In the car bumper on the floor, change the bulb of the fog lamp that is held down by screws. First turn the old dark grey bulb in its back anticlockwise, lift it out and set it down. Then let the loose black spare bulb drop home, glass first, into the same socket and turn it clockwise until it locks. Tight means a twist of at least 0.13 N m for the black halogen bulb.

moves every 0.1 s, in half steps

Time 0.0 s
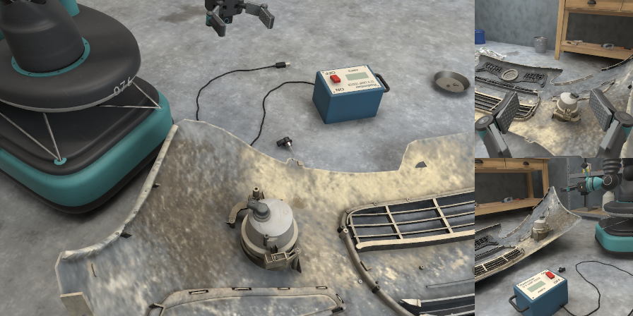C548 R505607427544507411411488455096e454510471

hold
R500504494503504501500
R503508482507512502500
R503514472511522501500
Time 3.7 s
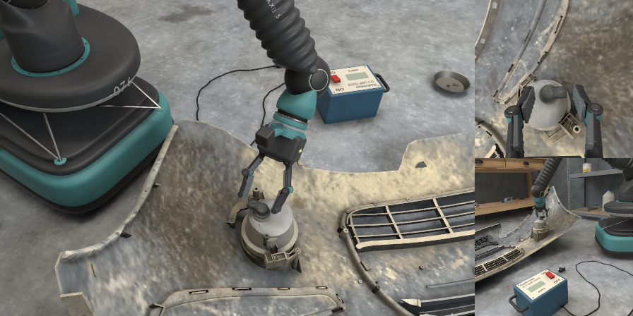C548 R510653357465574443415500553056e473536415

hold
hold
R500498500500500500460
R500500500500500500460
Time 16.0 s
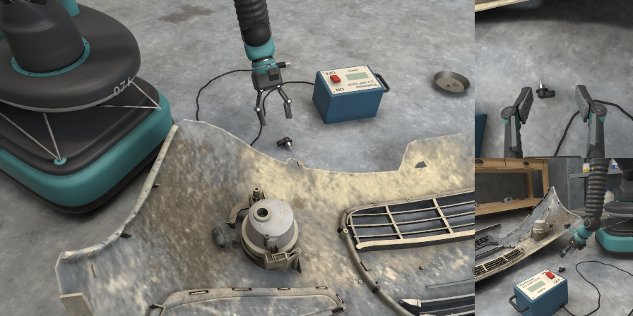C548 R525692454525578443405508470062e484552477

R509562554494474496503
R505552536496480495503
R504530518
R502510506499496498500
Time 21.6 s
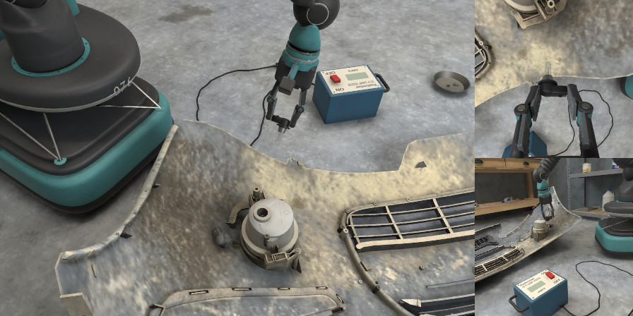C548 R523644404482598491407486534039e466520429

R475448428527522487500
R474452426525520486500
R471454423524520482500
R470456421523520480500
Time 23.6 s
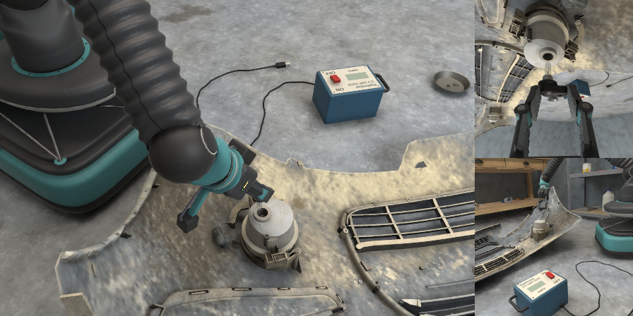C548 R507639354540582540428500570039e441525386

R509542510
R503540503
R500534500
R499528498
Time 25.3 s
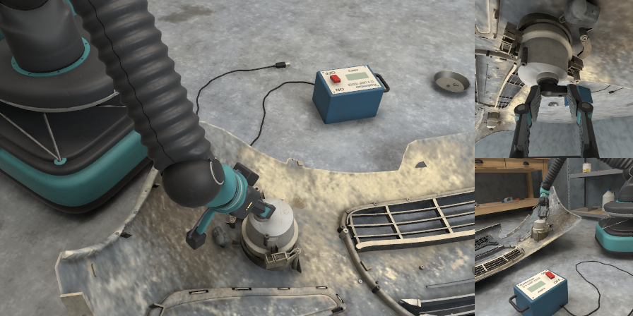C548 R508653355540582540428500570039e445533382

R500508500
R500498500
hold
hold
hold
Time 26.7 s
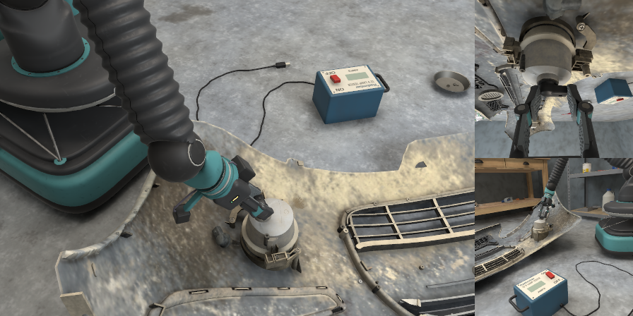C548 R509654356552582521462501592039e443527386

R503500503500538500500
R503500503500538500500
R505500503500536500500
R505500503500534500500
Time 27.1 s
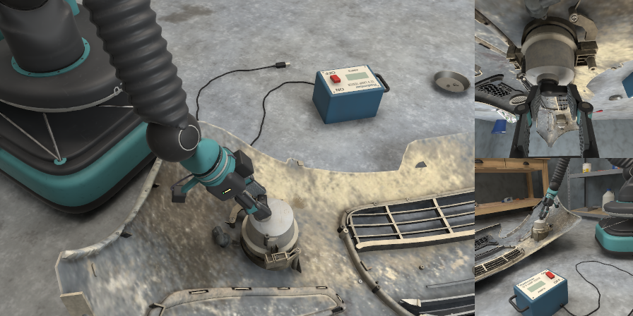C548 R509654357556583506489500599039e444523390

R505500503500532500500
R504500501500526500500
R504502501500520500500
R503502501500516500500
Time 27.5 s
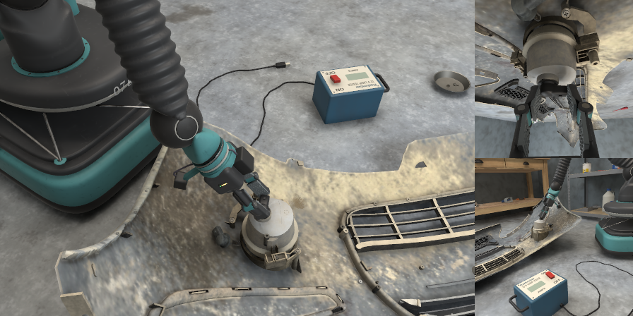C548 R510654357556583495508500600039e445521393

R503500501500512500500
R503500501500510500500
R500500500500500500500
hold
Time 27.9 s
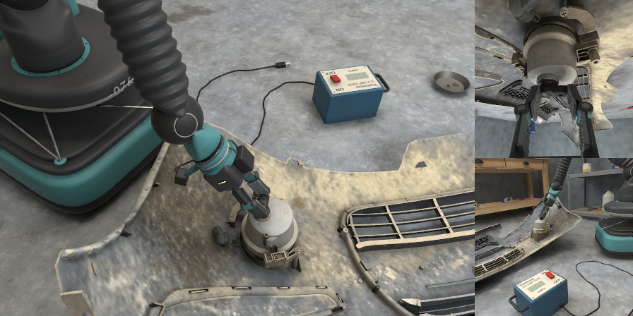C548 R510654357556583494511500599038e445521394

hold
hold
hold
R500500500500500500520
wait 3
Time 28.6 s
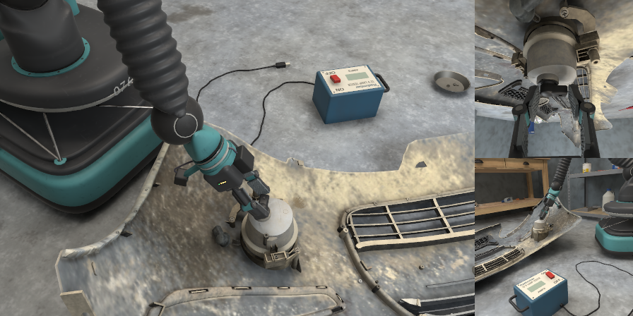C548 R510654357556583494511500599050e445521394

hold
hold
R500500500500500500506
R496492501
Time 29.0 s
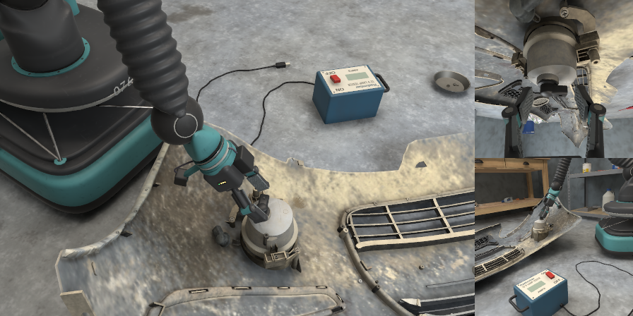C548 R510654357556583494511500599065e445521394

R488478502500500500511
R478462503
R472448503500500500516
R470436503
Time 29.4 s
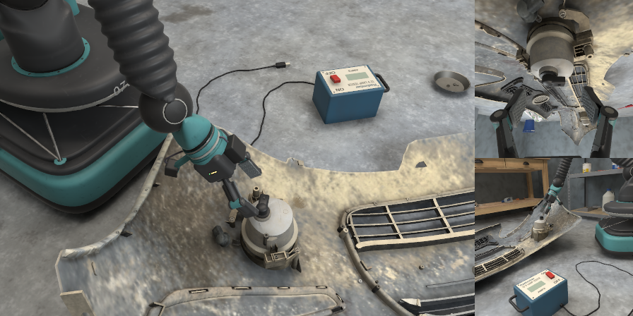C548 R505646358556583494511500599083e440514397

R470430503500498500513
R473432502
R480440502
R488460502
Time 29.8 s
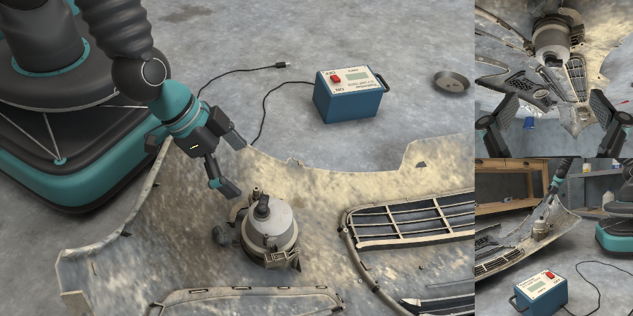C548 R500632358556583494510501599096e430505404

R496484501
hold
R500500500
hold
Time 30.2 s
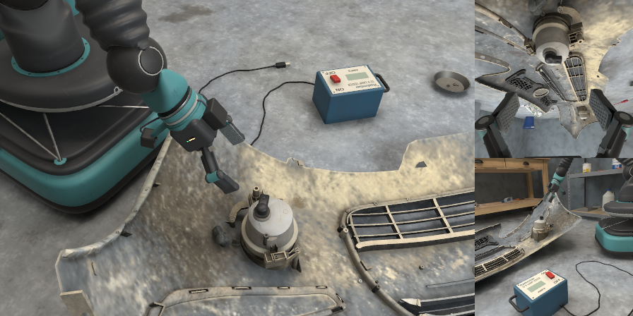C548 R499630358556583494510500600096e429504405

hold
hold
hold
hold
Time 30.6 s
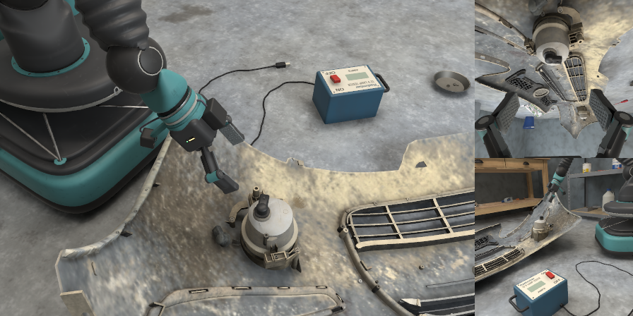C548 R499630358556583494510500600096e429504405

hold
hold
hold
hold
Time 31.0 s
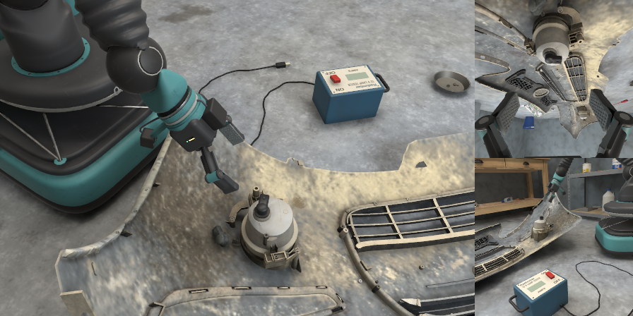C548 R499630358556583494510500600096e429504405

done
